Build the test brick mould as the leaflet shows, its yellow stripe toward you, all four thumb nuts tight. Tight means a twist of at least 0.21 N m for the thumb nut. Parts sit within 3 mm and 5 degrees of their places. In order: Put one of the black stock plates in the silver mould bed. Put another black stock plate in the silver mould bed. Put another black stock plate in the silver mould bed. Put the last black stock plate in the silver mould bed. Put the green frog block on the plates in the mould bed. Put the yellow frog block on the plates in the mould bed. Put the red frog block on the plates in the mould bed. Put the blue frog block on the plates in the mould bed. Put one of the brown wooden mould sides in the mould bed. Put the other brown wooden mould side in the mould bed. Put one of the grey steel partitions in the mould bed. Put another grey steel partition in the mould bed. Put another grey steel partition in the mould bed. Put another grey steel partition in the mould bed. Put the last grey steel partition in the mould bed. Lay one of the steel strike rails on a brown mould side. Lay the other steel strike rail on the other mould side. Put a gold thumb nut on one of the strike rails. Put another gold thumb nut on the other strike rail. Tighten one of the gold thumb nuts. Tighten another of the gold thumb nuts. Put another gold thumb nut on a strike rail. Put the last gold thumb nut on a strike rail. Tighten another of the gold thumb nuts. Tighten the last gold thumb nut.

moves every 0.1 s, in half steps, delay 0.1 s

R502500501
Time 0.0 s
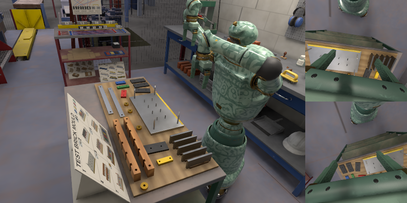C533 R565586561500600500531500405110e572564626 L565613474500600500530500405110e617570424

hold
L502498501 B503498501
B506495502
R497500501 B509493502
B511491502
B514489503
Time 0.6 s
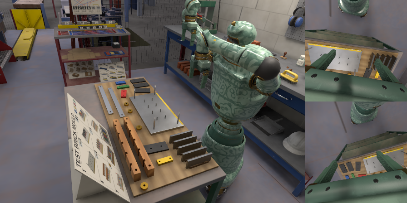C533 R561587562500600500532500405110e568564627 L562613475500600500531500405110e614570426

B516488504
B518486505
B520484505
B522483505
B524482506
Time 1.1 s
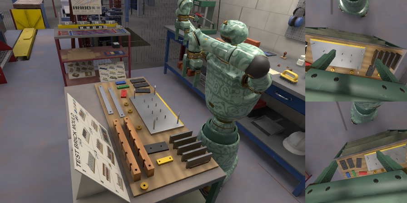C533 R549587565500600500533500406110e554564630 L552613478500600500532500405110e604570429

B525481506
B525481506
B526480506
B526480506
B525480507
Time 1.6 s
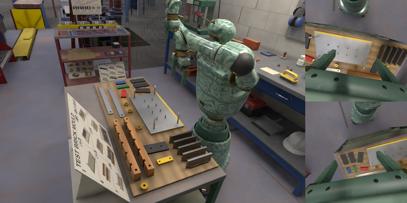C533 R532586568500600500536500407110e535564633 L537613481500600500534500406110e590570433

B525481507
B524482506
B523483505
B522483505
B519485505
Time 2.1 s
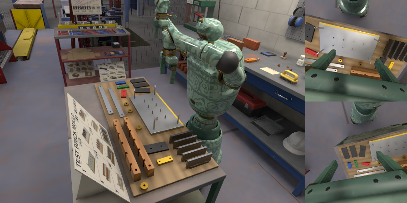C533 R516586570500600500538500407110e518564635 L523613483500600500537500407110e577570437

B517486504
B515488503
B513491503
B510493503
B507494502
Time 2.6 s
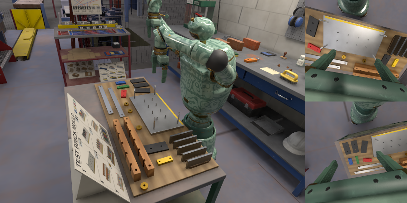C533 R506587572500600500539500408110e508564636 L513613485500600500538500407110e569570439

B504496501
hold
R503498499
hold
hold
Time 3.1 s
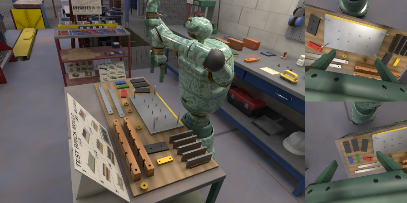C533 R504586572500600500539500408110e506564637 L512613485500600500538500408110e568570440

hold
hold
L500500500
L496502500500500504500
L491504500499500506500
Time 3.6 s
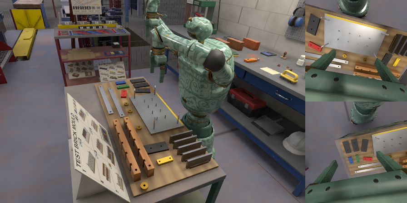C533 R504586572500600500539500408110e506564637 L511613485499600500538501408110e568570439

L487506500500502509500e503498499
L480508499501504512500e505498498
L476508499499504515500e505502496
L470510501499504520500e503504495
L464510500499506524500e505502496
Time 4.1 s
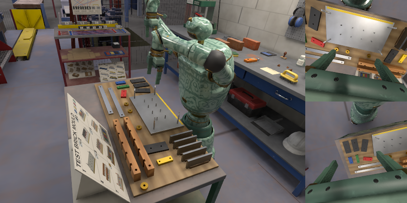C533 R504586572500600500539500408110e506564637 L505616485486599500535505406110e569570439

L460508500498510526500e505504494
L453506500498514530500e505504494
L447502502496518534500e506504492
L445498506494520538500e507506490
L444494509494524542500e509504491
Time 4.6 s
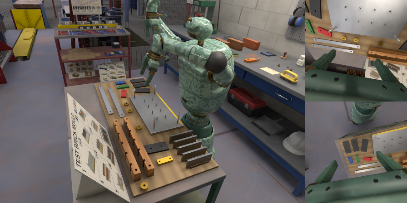C533 R504586572500600500539500408110e506564637 L492617485459591501519510402110e570571437

L443488514492530546500e511508488
L446480522491536547500e511508488
L451474529492540550500e512510486
L458468537493544553500e514510485
L471464548492548554500e514510487
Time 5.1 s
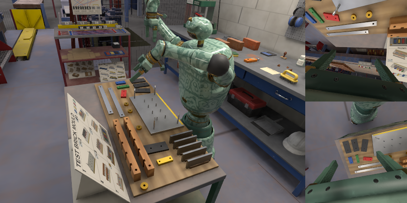C533 R504586572500600500539500408110e506564637 L478612492426565515482503402110e572573434

L479454559492552554500e511510488
L482438570490556558500e505510491
L488428575490556560500e496512495
L504430581488558559500e493512496
L522438583485562560500e490514497
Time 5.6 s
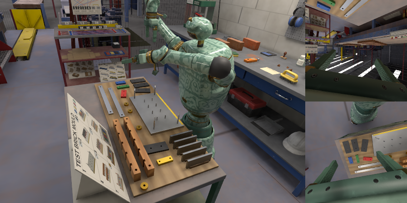C533 R504586572500600500539500408110e506564637 L474596511419526552442472423110e573575433

L542456580481564555500
L561474578475568553500
L576490575474568547500e487514500
L591502572472568542500e486512502
L599512565469568538500e484508505
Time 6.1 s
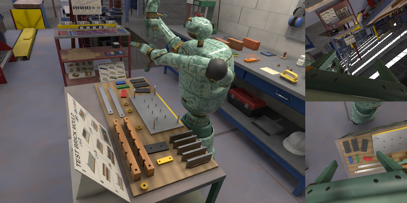C533 R504586572500600500539500408110e506564637 L491590532456513589433430477110e570578434

L601526549466566532500e481504511
L598544532460564529500e481504511
L588556513458558525500e482506509
L576564496455554522500e482506509
L562570480451548520500e483502511
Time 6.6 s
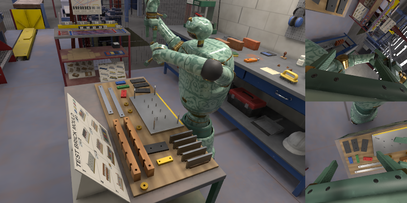C533 R504586572500600500539500408110e506564637 L516602538502542591458418538110e565579436

L547568466451540517500e486502509
L533566454449534516500e483504511
L518558448448528514500e484504510
L509550444448522514500e485500512
L499544441451516513500e487498511
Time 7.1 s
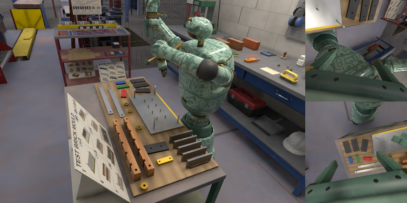C533 R504586572500600500539500408110e506564637 L523619526516579559487442581110e562580438

L493534440456512511500e488500510
L489526443456508511500e486504509
L485518445461504511500e489502508
L483510451463500510500e491498509
L484506456469496509500e492500507
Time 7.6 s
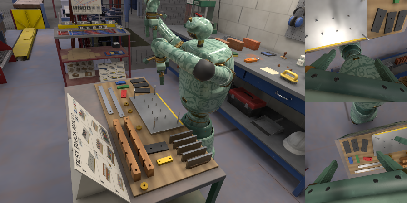C533 R504586572500600500539500408110e506564637 L520626511509596525496475597110e559580439

L486502461473496509500e491500509
L486500466476496508500e493502505
L488498471480494508500e494504504
L490496477484494505500e494504504
L491496482487496504500e495498506
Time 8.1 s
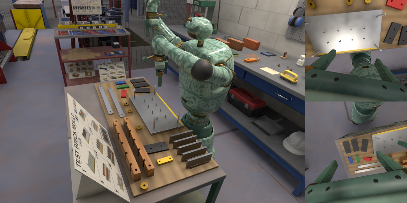C533 R504586572500600500539500408110e506564637 L516626502502600505492495600110e558581440

L495498488489496503500e498496504
L497498492494498504500e500500500
L500498496
hold
hold
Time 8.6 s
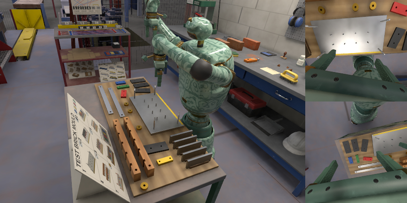C533 R504586572500600500539500408110e506564637 L515626500500600500491500600110e557581441

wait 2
R495512509 L495508513
R488528519500502500500 L490518529
R479550532500504500500 L480530548
R474564543500506500500 L473538561
R471572548500506500500 L471544570
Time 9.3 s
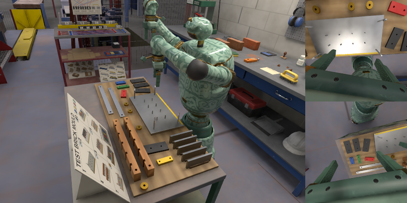C533 R500595577500600500537500407110e505572644 L512631507500600500491500600110e549584447

R469576552500508500500 L472548576500500500461
R469578552500508500500 L471550578
R467580551500506500500 L469550578
R467578551502506501500 L469548578
R467578551502506501500 L469550578
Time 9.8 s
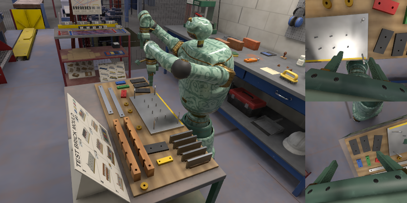C533 R491616590500600500531499405110e507588658 L503644528501600500491500600071e536591465

R469578552500506500500 L469550578501500503500
R470580550500506500500 L468552576
R474580543502506501500 L472556567
R479574532502506501500 L480558553
R488560519 L486552531
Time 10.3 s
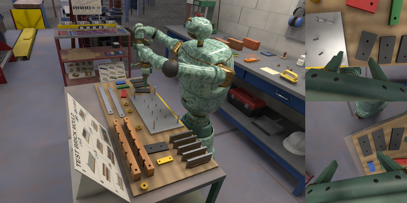C533 R483638603501600500526500403110e513601667 L495659548501600500491500600071e529601485

R497542510 L493538514
R500520504 L498520504
hold
L502500501
hold
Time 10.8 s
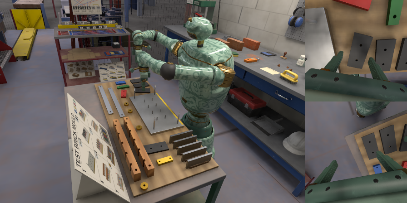C533 R481646605500600500525500403110e514604668 L494666551500600500491500600071e529605487

hold
hold
hold
R501498498
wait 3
L495514504
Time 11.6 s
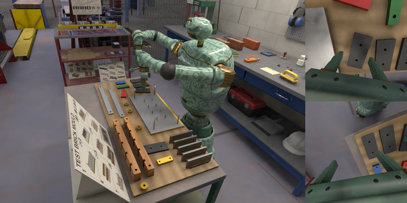C533 R481646605500600500525500403110e514604668 L494666551500600500491500600071e529605487

L491528509500502500500
L494530508
L498526504
L502514501
L502504501499500502475
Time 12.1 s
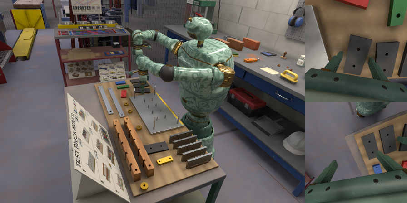C533 R481646605500600500525500403110e514604668 L493673552500600500492500600071e528609489

hold
hold
L501498498
L501494498
L500480500500500500492
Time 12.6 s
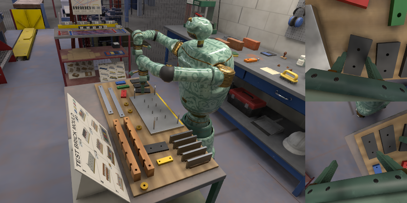C533 R481646605500600500525500403110e514604668 L493673552500600500492500600052e528608489

R503498499500502500500 L502462501
R503500495500514500500 L502436501
R505504489499528502500 L502416496
R507506481499546502500 L507406481500498500500e509448482
R508508475500562500500 L516410461501494498500e514450460
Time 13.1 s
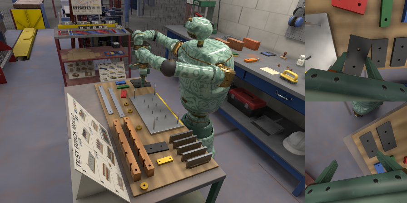C533 R482647603500600500504500400110e513603667 L493655551499600500491500600052e530598487

R508510471502570501500 L524430436501492498500e518460435
R508510471502574501460 L530454416498490499500
R508510471500574500460 L534474407498488499500
R510510471499576502472 L536486404499486497500
R510510471499574502500 L537498402499486497500
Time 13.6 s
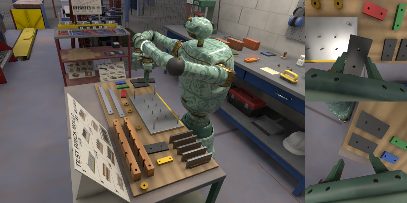C533 R484650595500600501439501421067e507603662 L501643529499600500481500598052e537591465

R510510471499574502500e483496485 L535504401501488498500
R511510470500576500500e481496481 L535508401501488498500
R508508471499576502500e482498482 L536510399499486497500
R508510471499574502500 L537512402498486499500
R510510471500574500500 L535514406498488499500
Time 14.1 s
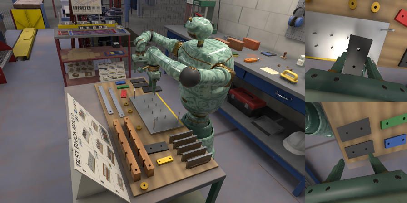C533 R486653587500600500402500480067e502602657 L510645502499600500469499595052e551593441

R510510471500576500500 L534526407499488497500
R508512471499576502500 L531538413499488497500
R508512471499574502500 L523550438498492499500
R510510471499576502500 L515554463500496500500
R509510473500576500500 L508546484500498500500
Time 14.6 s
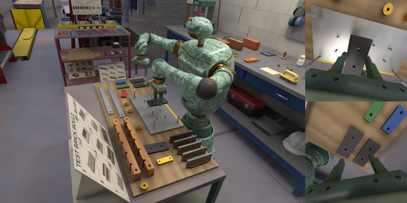C533 R489656579500600500413500549067e496605650 L516656483500600500462500592052e565599428

R509512473500576500500 L504532497
R509520473499572502500 L502516501
R508528475499566502500e485516477
R506534483500546500500
R505536491500524500500
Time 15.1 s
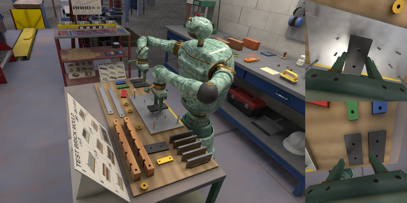C533 R491663572500600500457500590067e492609644 L517660482500600500461500592052e565602428

R504524497
hold
R502500501
hold
R500500500
hold
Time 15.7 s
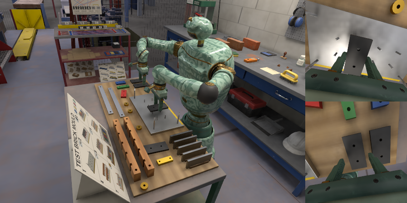C533 R491666571500600500461500592067e492611644 L517660483500600500461500592052e565602428

R498508499500502500500 L498502499
R494522499 L494506499
R492530498 L492510498
R496528498 L496512500499502502500
R500518500 L500512500
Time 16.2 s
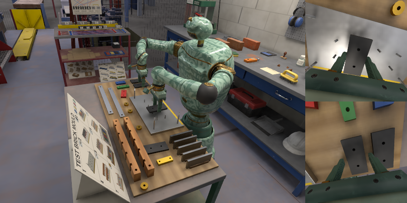C533 R490671571500600500461500592067e491614643 L515663482500600500462500592052e564603428

L502514501
L502516501
L502522501
L502522501
L502518501
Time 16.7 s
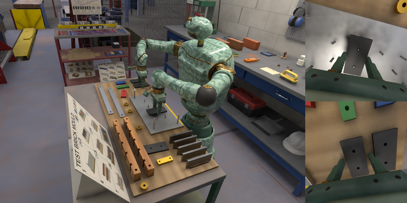C533 R490672571500600500461500592067e491614643 L516668482500600500462500592052e564606428

L500512500
hold
hold
R500500500500500500478
hold
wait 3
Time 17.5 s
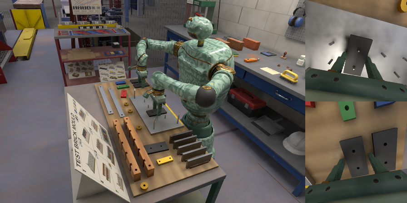C533 R490672571500600500461500592067e491614643 L516669482500600500462500592052e564607428

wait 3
R500498500500500500492
hold
hold
L500504500502500501514
L500504500502500501504
R503490499 L500492500
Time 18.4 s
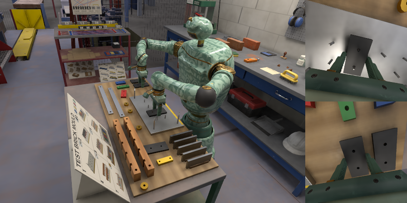C533 R490672571500600500461500592052e491614643 L515670482499600500462500592063e564607428

R503474499 L503474499
R501452494 L501448498
R504428484 L500424496
R509420464 L501418476
R517428441 L502428447
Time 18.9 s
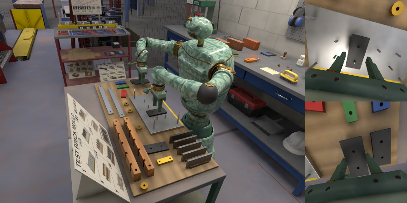C533 R490660569500600500462500592052e489608639 L515657481499600500462499593056e567599427

R521442423 L502448422501502498500
R522454413 L500466408501504498500
R525466407 L501480402498504499515
R526476405 L500490399498504499500
R527482404497500501500 L501496397
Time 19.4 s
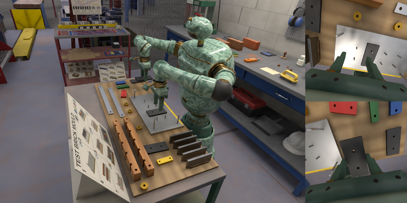C533 R496647546501600501461499592052e483601614 L515646458500600500464500593071e580595422

R528486402 L501498397500504500500
R526488401 L501502397
R525492403 L500506399497504501500
R525498403 L501518402
R525502403 L501532406497502501500
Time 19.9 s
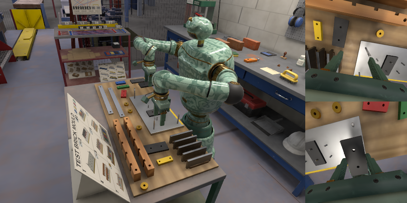C533 R504644520501600501461499592052e485599586 L515647430500600501468499595071e588597419

R524516405 L502552422498502499500
R522534413 L500570453
R519548433 L498572477
R512556459 L499560493
R504552479 L502536501499502502500
